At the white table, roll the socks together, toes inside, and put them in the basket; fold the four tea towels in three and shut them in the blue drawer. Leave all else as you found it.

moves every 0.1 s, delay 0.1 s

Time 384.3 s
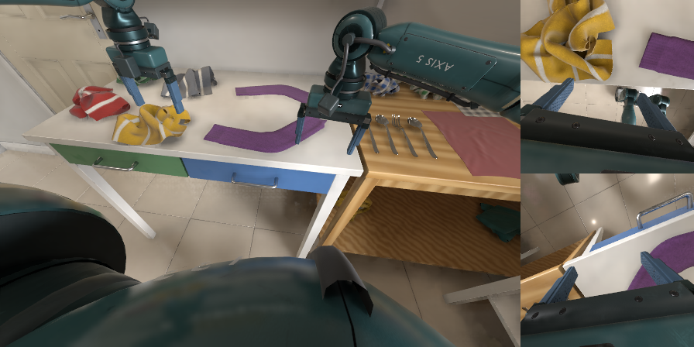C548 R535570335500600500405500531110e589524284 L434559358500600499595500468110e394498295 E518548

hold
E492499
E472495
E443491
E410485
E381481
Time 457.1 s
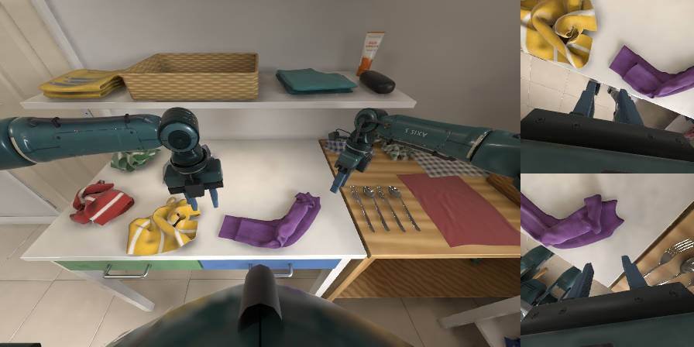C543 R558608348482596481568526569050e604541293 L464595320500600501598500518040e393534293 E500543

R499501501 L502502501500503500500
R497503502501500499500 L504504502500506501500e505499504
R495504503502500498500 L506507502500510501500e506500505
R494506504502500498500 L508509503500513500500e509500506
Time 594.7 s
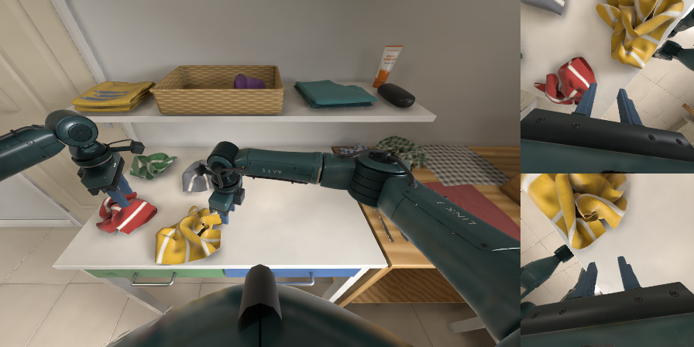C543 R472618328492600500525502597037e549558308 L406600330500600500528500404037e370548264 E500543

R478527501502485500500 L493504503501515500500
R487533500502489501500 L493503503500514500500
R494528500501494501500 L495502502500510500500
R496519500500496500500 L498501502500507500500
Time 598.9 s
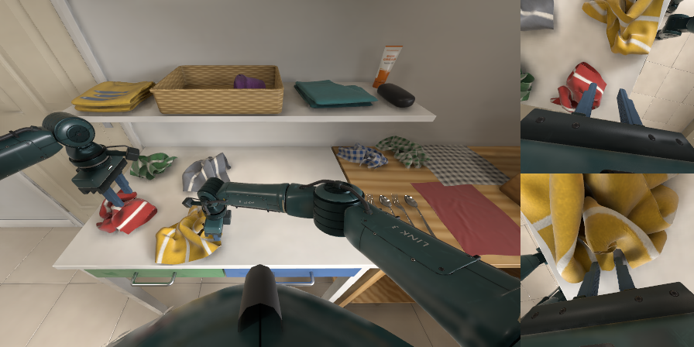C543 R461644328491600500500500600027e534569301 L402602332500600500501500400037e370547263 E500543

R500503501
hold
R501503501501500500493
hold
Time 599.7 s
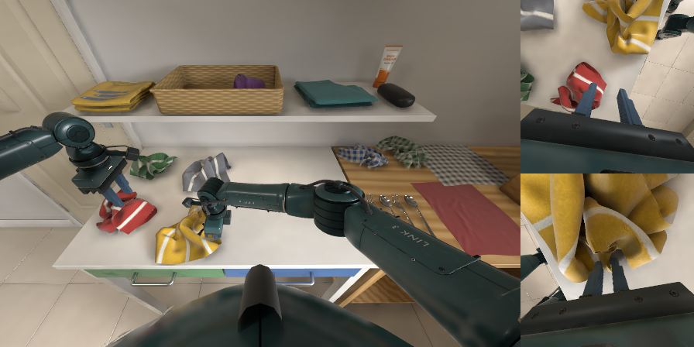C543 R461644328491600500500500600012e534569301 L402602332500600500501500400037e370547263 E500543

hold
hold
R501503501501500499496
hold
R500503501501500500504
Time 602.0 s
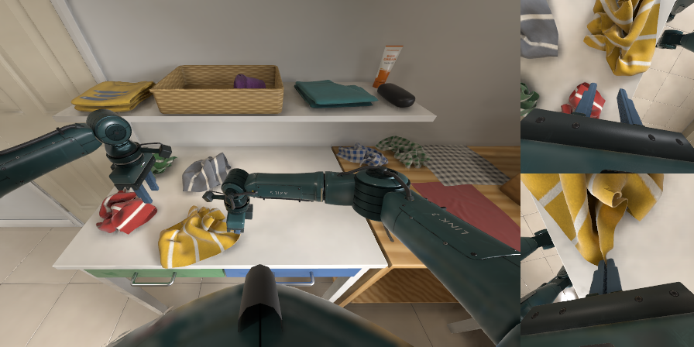C543 R480635327492600500500500600003e555565306 L421602335500600500501500400037e376551274 E500543

R531497498499500498500 L516502502
R531496499500500498500 L516502502
R532496499500500498500 L516502502
R531496498500500498500 L517501501
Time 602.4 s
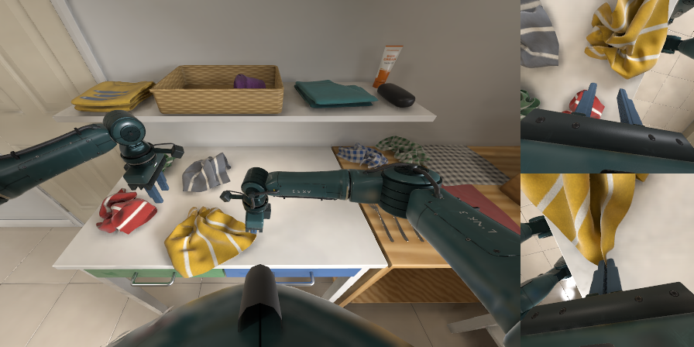C543 R493634326495600500500500600003e567563306 L428603336500600500501500400037e379552278 E500543

R531496498499500498500 L517501501
R531496498499500498500 L517502502
R532496498500500498500 L516502502
R530496498500500498500 L515502502e508499509
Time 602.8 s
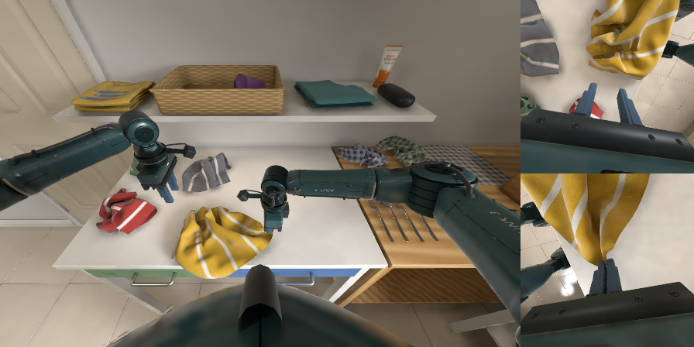C543 R507632325498600500500500600003e578560304 L435604336500600500501500400037e383554282 E500543

R528496499500500498500 L514501501
R521498499 L511501501
R514499499 L507501501
hold
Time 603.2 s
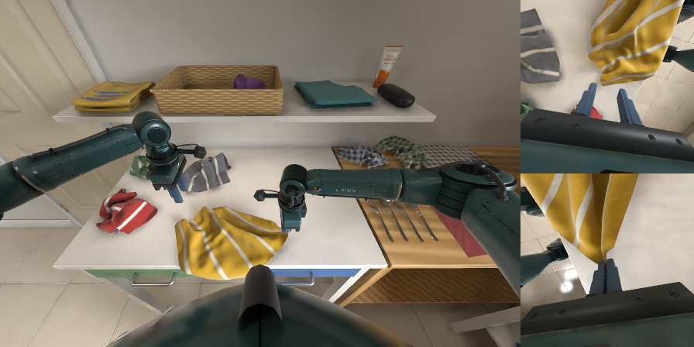C543 R518631325500600500500500600003e587558301 L441605337500600500501500400037e386554285 E500543

hold
R500500500 L500500500
hold
hold
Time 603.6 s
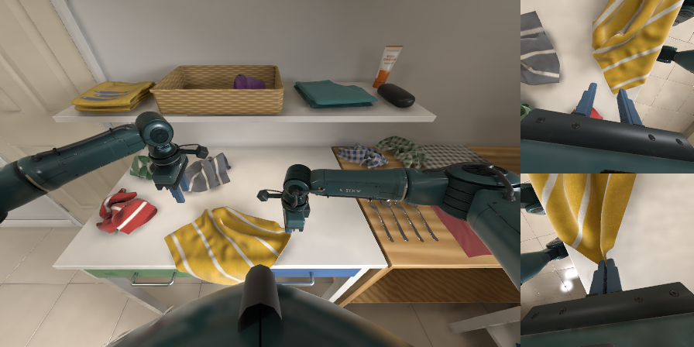C543 R519630325500600500500500600003e589558300 L442605337500600500501500400037e386554286 E500543

hold
hold
hold
hold
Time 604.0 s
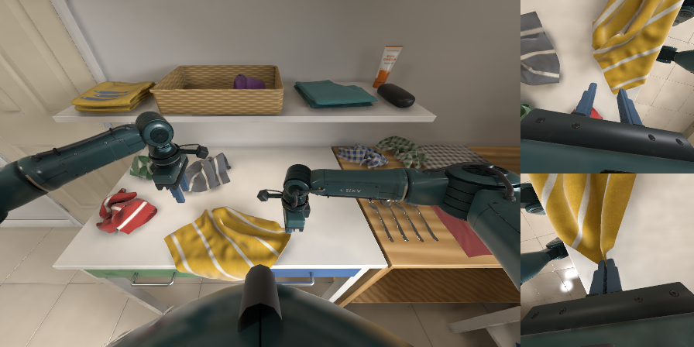C543 R519630325500600500500500600003e589558300 L442605337500600500501500400037e386554286 E500543

hold
hold
hold
hold
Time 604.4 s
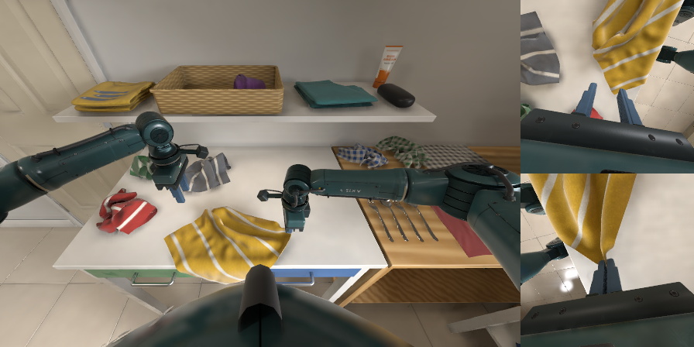C543 R519630325500600500500500600003e589558300 L442605337500600500501500400037e386554286 E500543

hold
hold
hold
hold
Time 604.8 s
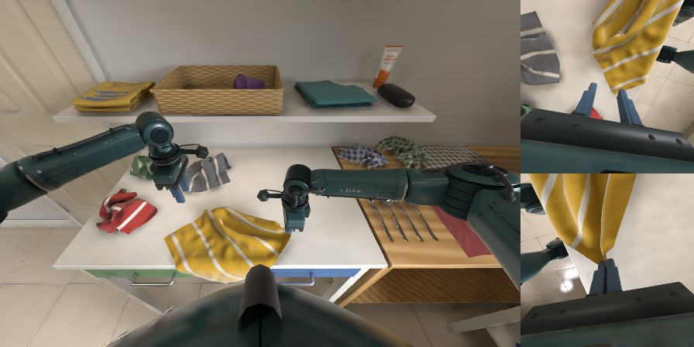C543 R519630325500600500500500600003e589558300 L442605337500600500501500400037e386554286 E500543

hold
hold
hold
hold
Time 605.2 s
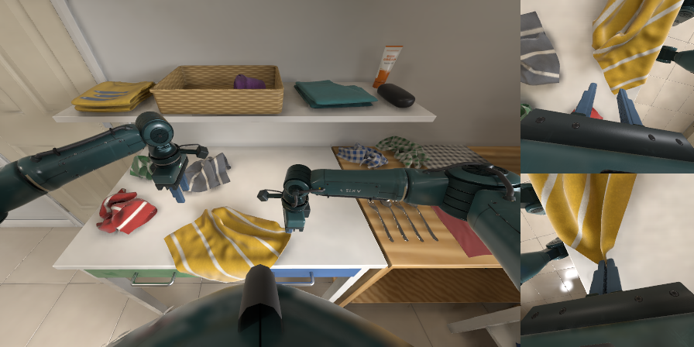C543 R519630325500600500500500600003e589558300 L442605337500600500501500400037e386554286 E500543

hold
L502501502500502500500
L505504505500503500500
L511507509500506500500
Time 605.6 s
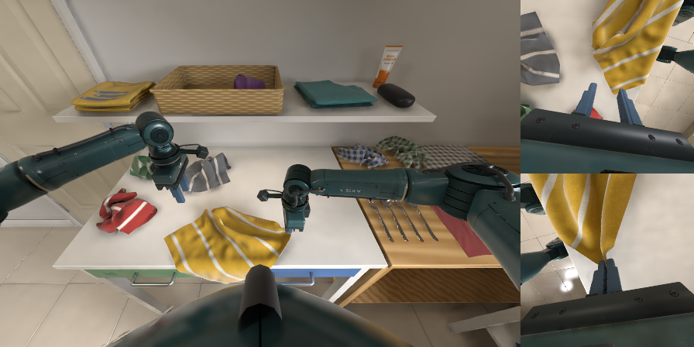C543 R519630325500600500500500600003e589558300 L442605337500600500500500400037e387554286 E500543

L516510513500508500500
L518512515500510500500
L519513517500511500503
L520513517500511500500
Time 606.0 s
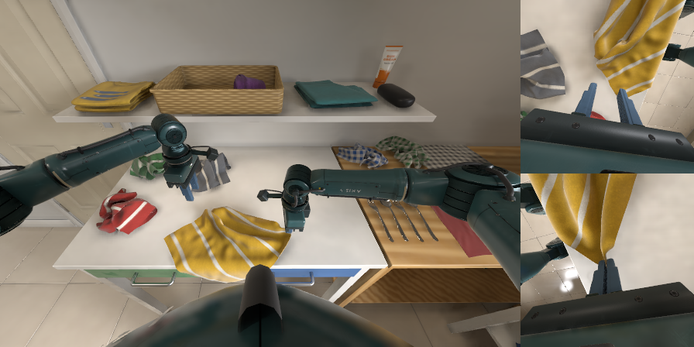C543 R519630325500600500500500600003e589558300 L448609342500600500489500401037e392556291 E500543

L520513517500511501505
L520513517500511500500
L520513517501511500500
L518517513501509500500
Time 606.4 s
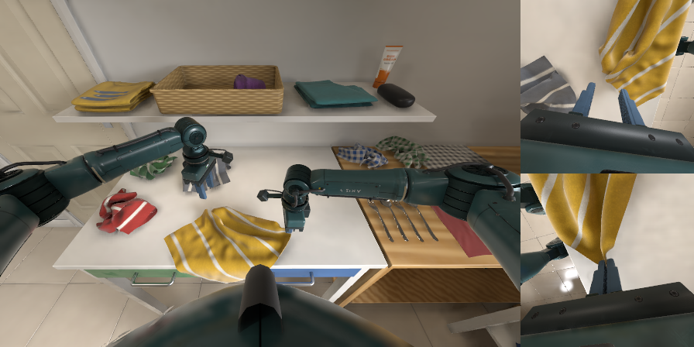C543 R519630325500600500500500600003e589558300 L456614349500600499473499404042e402558297 E500543

L516520509500507500500
L513522505500504500500
L511521502501503500500
L508516500
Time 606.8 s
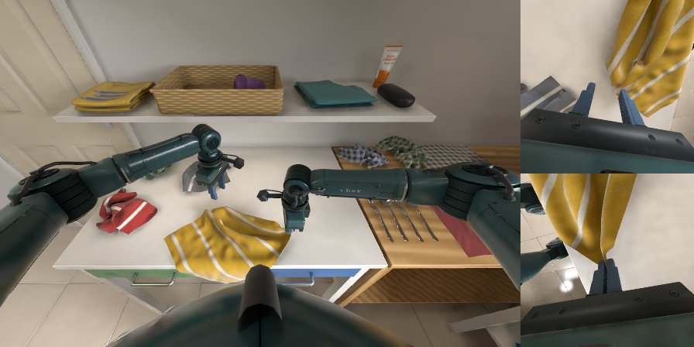C543 R519630325500600500500500600003e589558300 L463622353500600499463499407042e410562300 E500543

L505510500
L503505500
hold
hold
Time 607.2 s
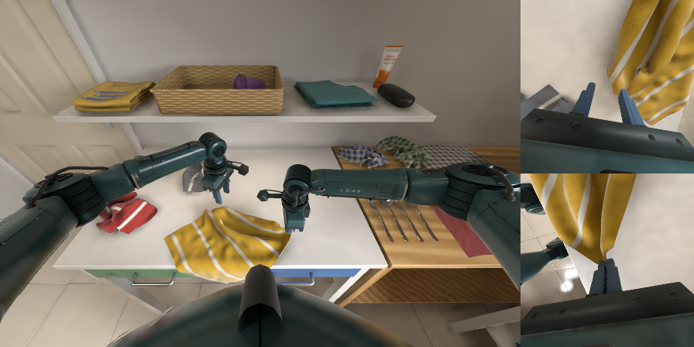C543 R519630325500600500500500600003e589558300 L466627353500600500461500408042e413564300 E500543

hold
L501501501
L502503501500500500503
L503506502
L504508503
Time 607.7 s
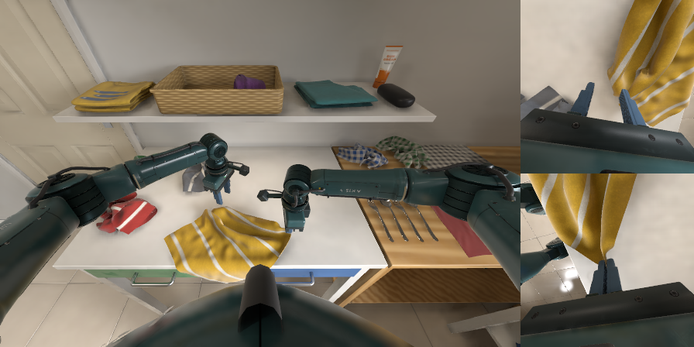C543 R519630325500600500500500600003e589558300 L466628354500600500462500408045e413564300 E500543

L506509503
L506510503500501500503
L505510503
L505510503
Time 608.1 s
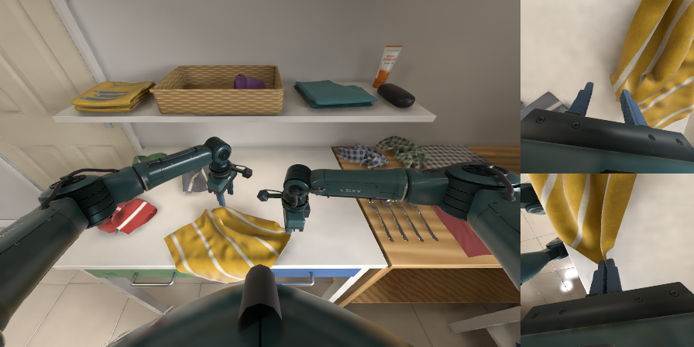C543 R519630325500600500500500600003e589558300 L468632355500600500461500408048e416566301 E500543

L503511500
L500512498
L499512497
L498512497
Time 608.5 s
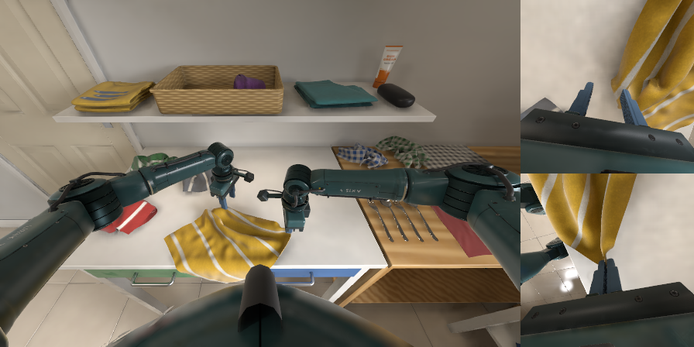C543 R519630325500600500500500600003e589558300 L469637355500600500461500408048e418568301 E500543

L498512497e498502499
L498511497
L499507498
L500504499
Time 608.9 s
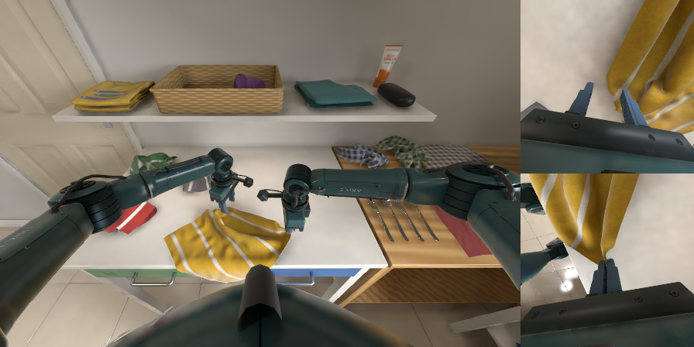C543 R519630325500600500500500600003e589558300 L468641353500600500461500408048e418569300 E500543

L500502500
hold
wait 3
L500502500
L500504500
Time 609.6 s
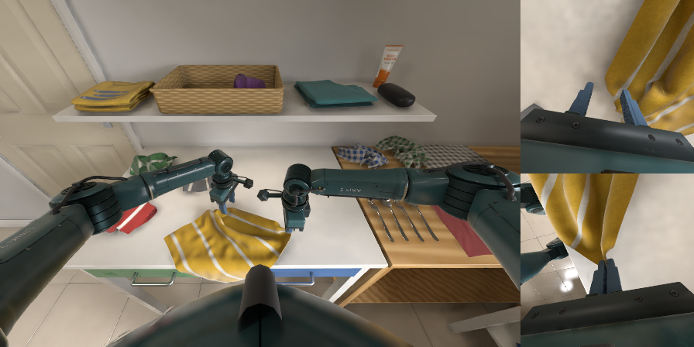C543 R519630325500600500500500600003e589558300 L468642353500600500461500408048e418569300 E500543

L500506500
L500506500
L500506500
L500506500
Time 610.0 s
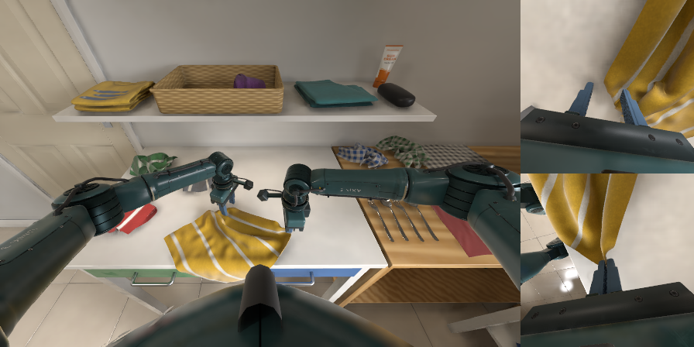C543 R519630325500600500500500600003e589558300 L468644353500600500461500408048e419570300 E500543

L500506500
L500500500
hold
hold
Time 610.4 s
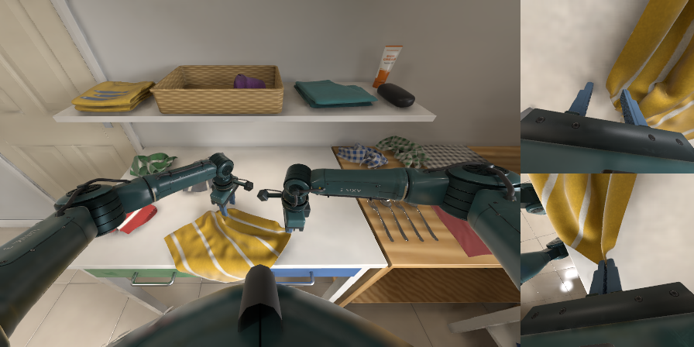C543 R519630325500600500500500600003e589558300 L469645353500600500461500408048e419571300 E500543

hold
hold
hold
L500501500500500500509
L499501498
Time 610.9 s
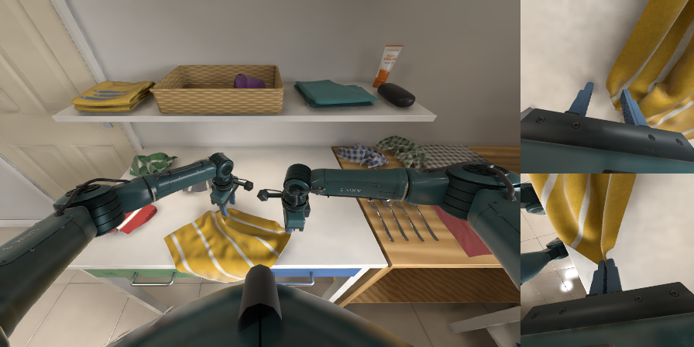C543 R519630325500600500500500600003e589558300 L469645353500600500461500408048e419571300 E500543

L498501496500500500513
L497501495
L498502495500500500509
L498502495
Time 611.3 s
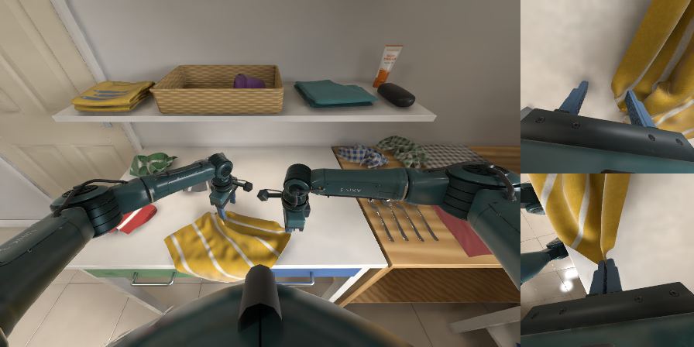C543 R519630325500600500500500600003e589558300 L468645352500600500461500408065e418571299 E500543

L498502495500500500509
L497502495
L497501495500500500509
L498502495
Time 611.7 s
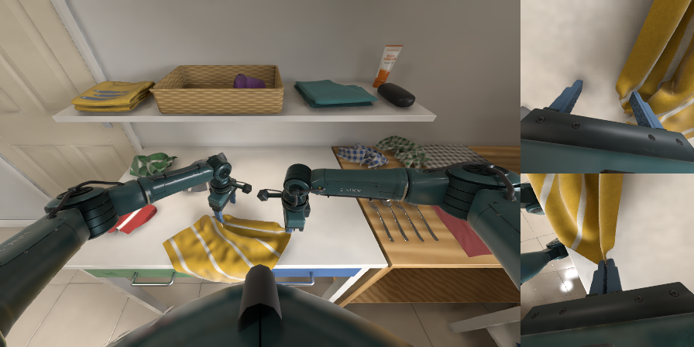C543 R519630325500600500500500600003e589558300 L467645350500600500461500408082e416571298 E500543

L498502495500500500509
L497501495
L497501495
hold
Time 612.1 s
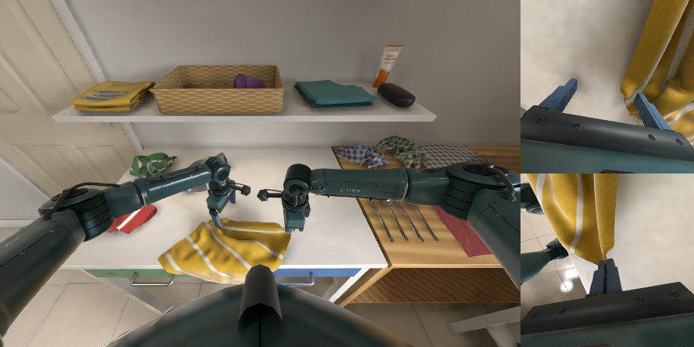C543 R519630325500600500500500600003e589558300 L466645348500600499461499408100e414571298 E500543

hold
hold
hold
hold
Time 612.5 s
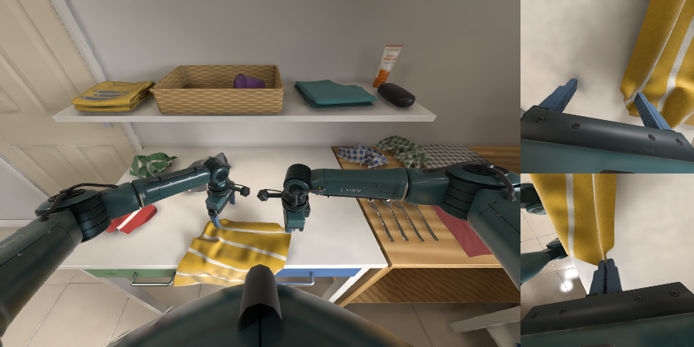C543 R519630325500600500500500600003e589558300 L466645347500600499461499408100e413571297 E500543

hold
hold
hold
hold
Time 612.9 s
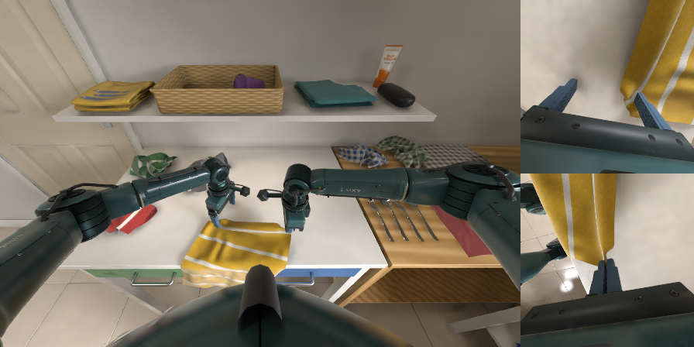C543 R519630325500600500500500600003e589558300 L466645347500600499461499408100e413571297 E500543

hold
hold
hold
hold
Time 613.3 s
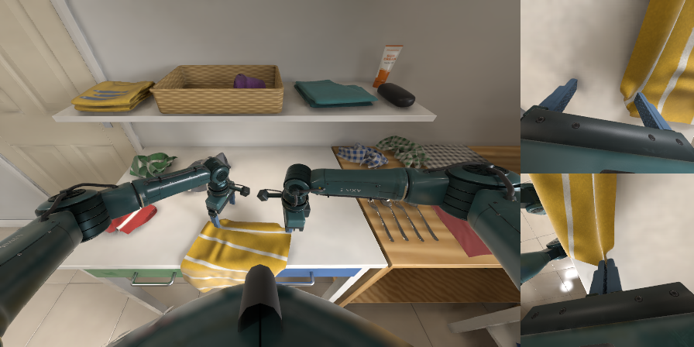C543 R519630325500600500500500600003e589558300 L466645347500600499461499408100e413571297 E500543

L499501499501500500485
L499501498
L498501498500500500475
L498502498
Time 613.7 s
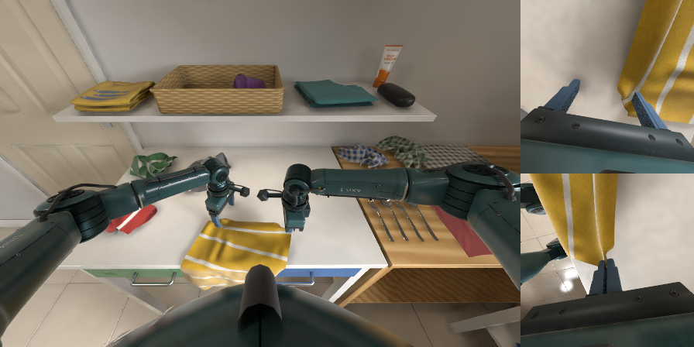C543 R519630325500600500500500600003e589558300 L466645347500600500461500408086e413571297 E500543

L499502498501500500478
L499501497
L499501497500500499480
L498502497500500499500
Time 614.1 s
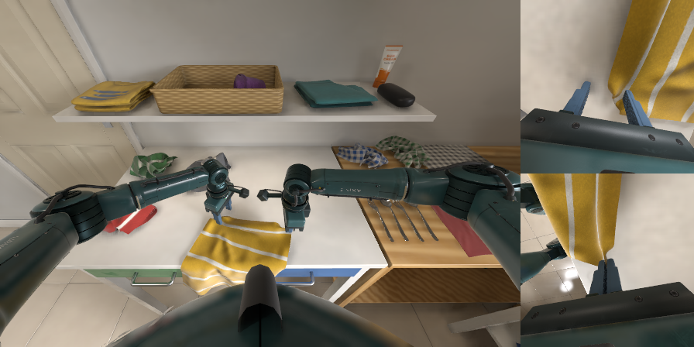C543 R519630325500600500500500600003e589558300 L465645346499600500461500408055e411571296 E500543

L499502498500500500485
hold
hold
hold
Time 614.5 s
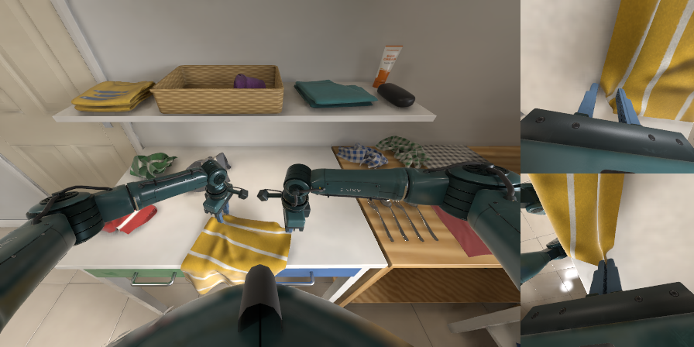C543 R519630325500600500500500600003e589558300 L465645344500600499461499408032e410572296 E500543

L500502501501500500491
hold
hold
hold
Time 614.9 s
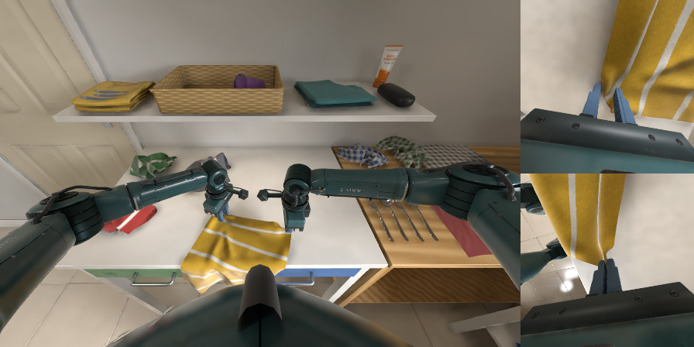C543 R519630325500600500500500600003e589558300 L465645345500600500461500408023e410572296 E500543

L500502500500500500490
L500502500500500500490
hold
hold
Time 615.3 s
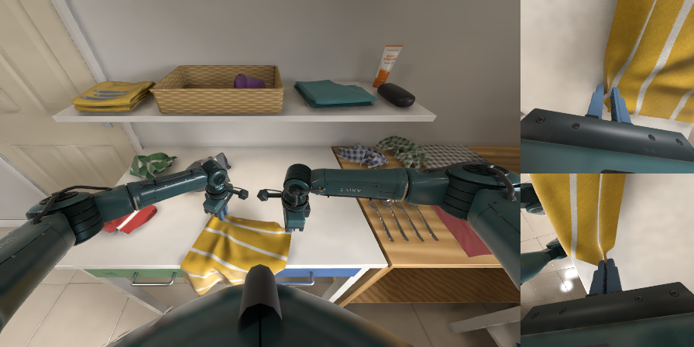C543 R519630325500600500500500600003e589558300 L465645344500600499461499408014e410572296 E500543

L500502501500500499493
L500503501500500499493
hold
L499502500500500501504
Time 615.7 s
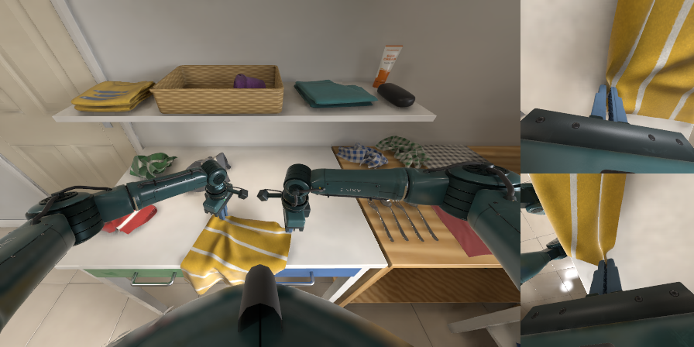C543 R519630325500600500500500600003e589558300 L465645345500600500461500408005e410572296 E500543

L499502500500500501495
L499503500
hold
hold
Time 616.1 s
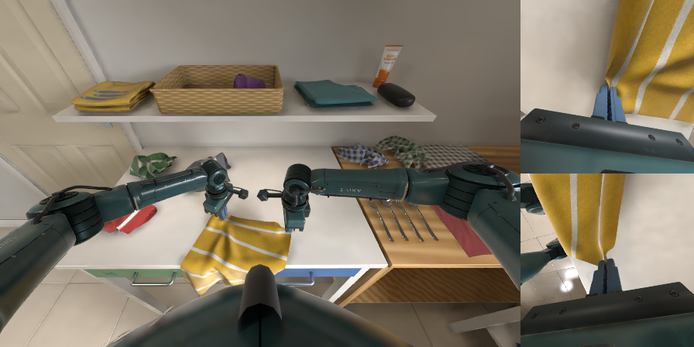C543 R519630325500600500500500600003e589558300 L465645345500600500461500408003e410571296 E500543

hold
hold
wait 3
R502499502 L501500500501499500500
R505498505501500500500 L503497499501497500500
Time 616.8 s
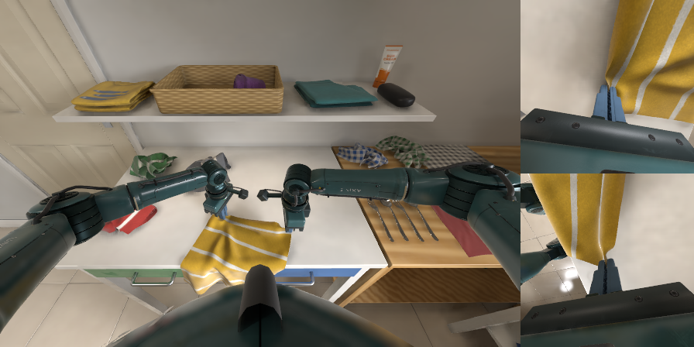C543 R519630325500600500500500600003e589558300 L465645345500600500461500408003e410572296 E500543

R510497510502500500500 L506490500502495499500
R513496513504500500500 L509484500504493499500
R516495516504500500500 L512480500504492499500
R517494516504500500500 L513480500504492499500
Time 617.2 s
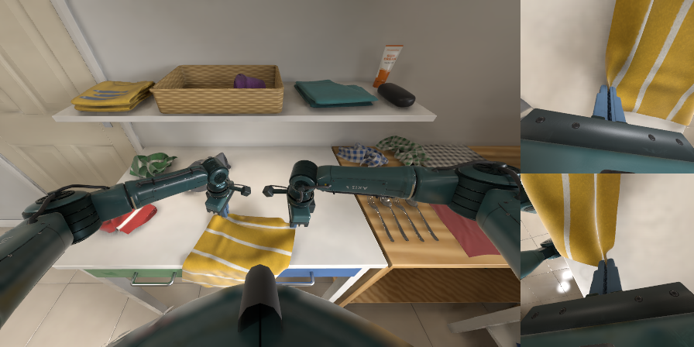C543 R524629329500600504500496600003e591556299 L468640344501600504468504405003e410571296 E500543

R517494517504500500500 L513479501504492500500
R517495517505500500500 L512479500504492500500
R517495517505500500500 L512479499504492499500
R517495517504500499500 L511480500505492499500
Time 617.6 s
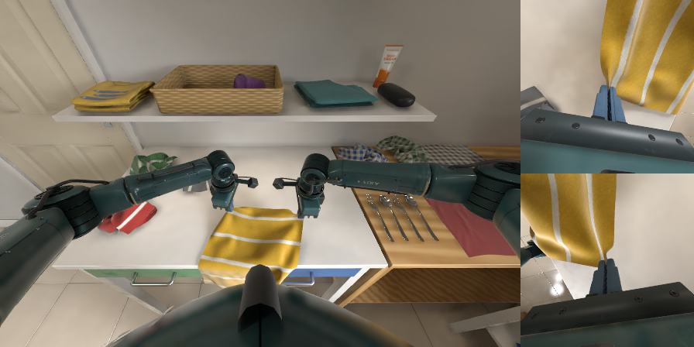C543 R531626336500600510500490600003e596554297 L473631344500600509480509403003e410569297 E500543

R515495518505500499500 L511484504505492499500
R514496520506500500500 L511489508506493499500
R512498521508500500500 L509495513507494499500
R509500522509500500500 L508498516508495499500
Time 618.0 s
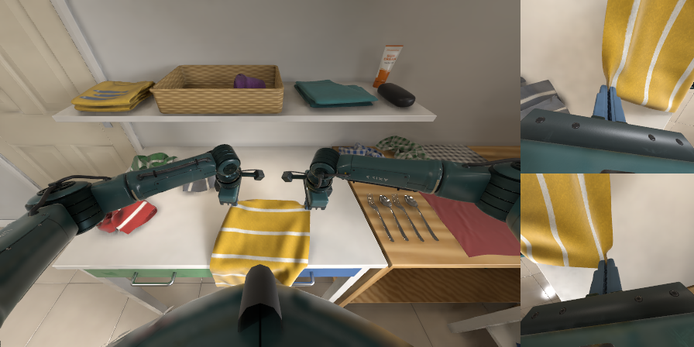C543 R537625344500599517500483599003e599553295 L477625347500598518490518402003e412567299 E500543

R508501522509500500500 L507500518509495499500
R509501523508500500500 L507500518509495499500
R509500523508500500500 L508501518509495499500
R507500523509500500500 L506501519508496499500
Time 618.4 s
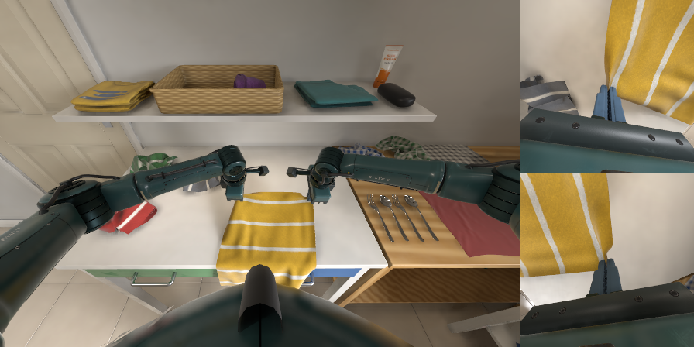C543 R541625353500596529500471596003e600553295 L481625354500596529498529404003e415568300 E500543

R504501524509500500500 L504502521508498499500
R501503524507500500500 L501502523507499500500
R500503524507500500500 L499503524507500500500
R499503524507500500500 L500503525507500500500
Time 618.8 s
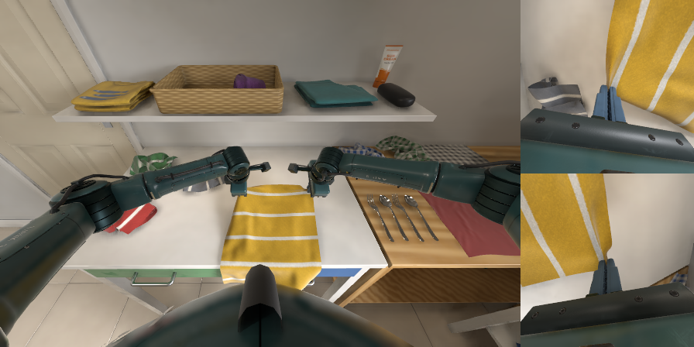C543 R542625364500592539500461592003e599554295 L482626363500592539501539408003e419569301 E500543

R500503524507500500500 L500503524507500500500
R500503524507500500500 L500503524507500500500e508498503
R500503525507500500500 L499503524508500500500
R500503524507500500500 L499502525508500500500
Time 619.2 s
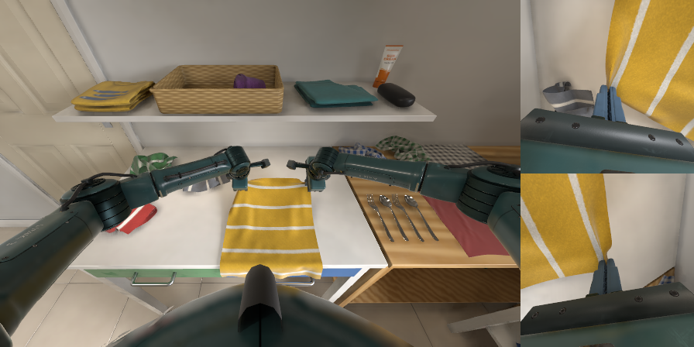C543 R542627374500588548500452588003e595556297 L482628373500588548501548412003e422569302 E500543

R500503523507500500500 L500502524507500500500
R500503521507500500500 L500502521506500500500
R500502516505500500500 L500502516505500500500
R500501510503500500500 L500501510
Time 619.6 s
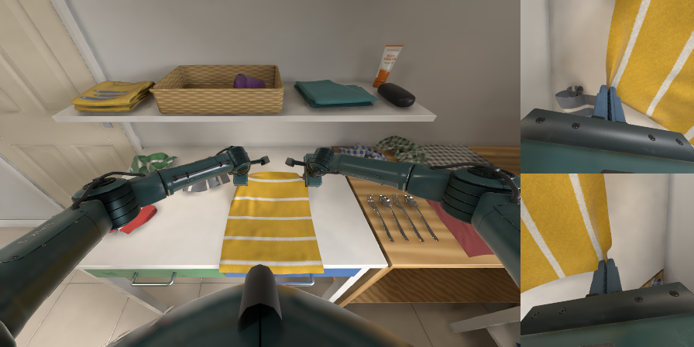C543 R542628383500583556500444583003e590559299 L482629383499583556501556417003e426569302 E500543

R500500505 L500500504
L500500502501500500500
L500500500
hold
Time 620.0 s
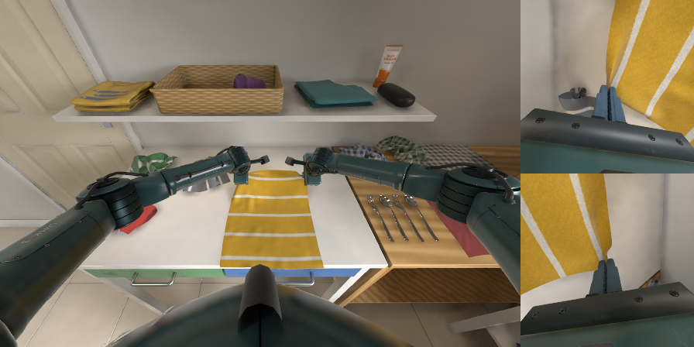C543 R542628385500582557500443582003e589559300 L482629385499582557501557418003e428569303 E500543

hold
hold
R500500503 L500500503
R500501506 L500500507
R500501512 L500499514
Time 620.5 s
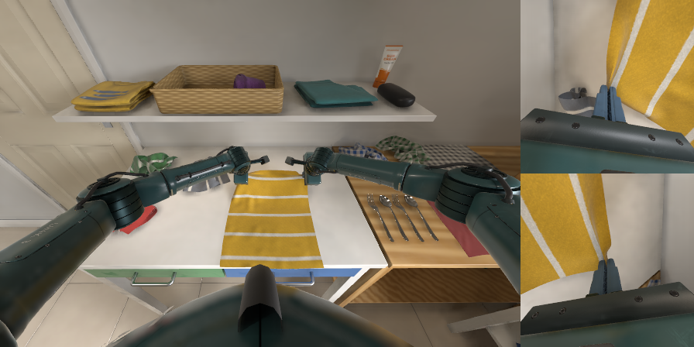C543 R542628386500582557500443582003e589559300 L482629385499582557501557418003e428569303 E500543

R500501515501499500500 L500499516500500499500
R500498509 L500497510
R500495499 L500494499
R500491489 L500491488
